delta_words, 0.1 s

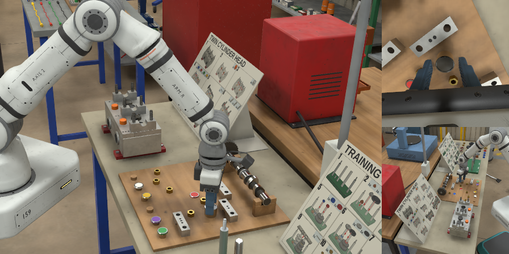R 72 837 1192, 0 100 0, -17 0 -98, 44. Base. Camera 871, 1 46 89, 100 -2 0

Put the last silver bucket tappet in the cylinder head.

R down 5 B500500500
